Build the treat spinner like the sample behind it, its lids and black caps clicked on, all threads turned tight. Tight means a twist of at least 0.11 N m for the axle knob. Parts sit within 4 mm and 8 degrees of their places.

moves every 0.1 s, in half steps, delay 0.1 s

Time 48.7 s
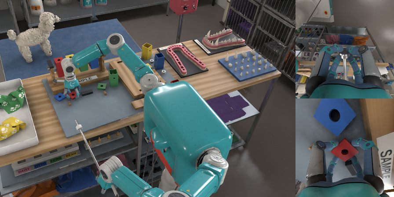C543 R406804574500600500565500576048t500470624i530500624m500531624r469500624e471725596 L474780414485595526473522406016t500514621i514500622m500485622r486500622e535711354

Rt500509497i489500497m500487496r511500497 Li463492470m499538464r541496452
Rt500524489i471500485m500468484r530500485 Li463492470m499538463r541496452
Rt500534480i458500470m500455469r545500470 Li463492470m499539463r541496452
Rt500536477i456500466m500453465r546500466 Li463492470m499538463r541496452
R503494500 Li463492470m499538464r541496452
R503488500i457500468r545500467 Li463492470m499538464r541496452
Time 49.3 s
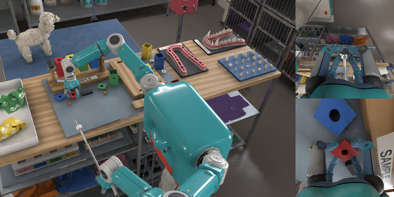C543 R406804574500600500565500576043t500473623i527500622m500529623r471500622e471725596 L474780414485595526473522406016t500514621i514500622m500485622r486500622e535711354

R501474499t500534478 Li463492470m499538463r541496452
R500458500 Li463492470m499538463r541496452
R501438501 Li463492470m499538463r541496452
R503416500 Li463492470m499538464r541496452
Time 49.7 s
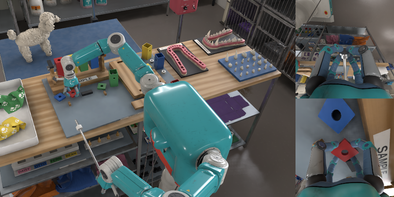C543 R406798573500600500565500576043t500473622i527500622m500529623r471500622e473724596 L474780414485595526473522406016t500514621i514500622m500485622r486500622e535711354

R503406500 Li463492470m499538464r541496452
R503410500 Li463492470m499538463r541496452
R501428501 Li463492470m499539463r541496452
R501450501 Li463492470m499538463r541496452
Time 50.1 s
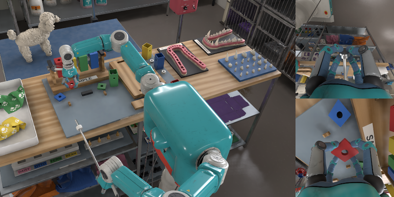C543 R406779573500600500565500576043t500473622i527500622m500529623r471500622e475721597 L474780414485595526473522406016t500514621i514500622m500485622r486500622e535711354

R501472501 Li463492470m499538464r541496452
Li463492470m499538464r541496452
Li463492470m499538463r541496452
Li463492470m499539463r541496452
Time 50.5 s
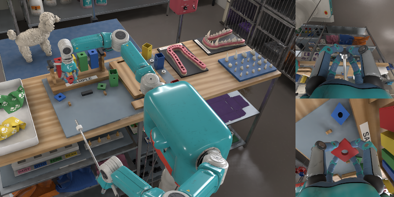C543 R406774574500600500565500576043t500473622i527500622m500529623r471500622e476720597 L474780414485595526473522406016t500514621i514500622m500485622r486500622e535711354

R503498500 Li463492470m499538463r541496452
Li463492470m499538464r541496452 B498500500
Li463492470m499538464r541496452 B490500501
Li463492470m499538464r541496452 B480500503
Li463492470m499538464r541496452 B470500505
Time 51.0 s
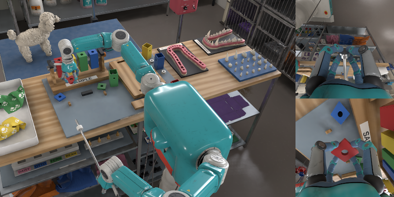C543 R409774574501600500565499576043t500473622i527500622m500529623r471500622e480720599 L476781415485595526473522406016t500514621i514500622m500485622r486500622e539711356

Li463492470m499538464r541496452 B460500508
Li463492470m499539463r541496452 B452499510
Li463492470m499538464r541496452 B445499511
Li463492470m499538464r541496452 B439500510
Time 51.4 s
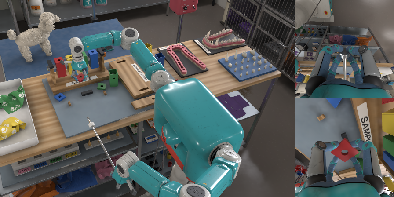C543 R424774581501600500564500577043t500473622i527500622m500529623r471500622e495720607 L494780422484595526475522406016t500514621i514500622m500485622r486500622e560711365

Li463492470m499538464r541496452 B435500511
Li463492470m499538464r541496452 B433500512
Li463492470m499539463r541496452 B433500513
Li463492470m499538463r541496452 B435500514
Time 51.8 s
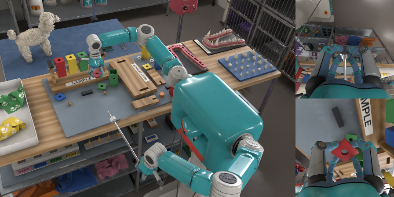C543 R447774591501600500562500578043t500473622i527500622m500529623r471500622e519720619 L521780434484595526476522405016t500514621i514500622m500485622r486500622e587711378

Rm499454466 Li463492470m499538464r541496452 B439500514
Li463492470m499538464r541496452 B444500514
Rt500534479m499454466 Li463492470m499538464r541496452 B451500514
Rm499454466 Li463492470m499539463r541496452 B459500513
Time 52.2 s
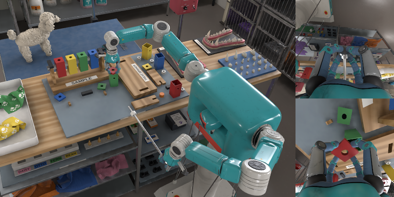C543 R468774601500600500561500579043t500473622i527500622m500529623r471500622e538720629 L545780445483595525478521405016t500514621i514500622m500485622r486500622e611711390

Ri457501468m499454466 Li463492470m499539463r541496452 B468500512
Ri457501468m499454466 Li463492470m499538464r541496452 B478500511
Ri457501468m499454466 Li463492470m499538464r541496452 B489501510
Ri457501468m499454466 Li463492470m499538463r541496452 B494501506
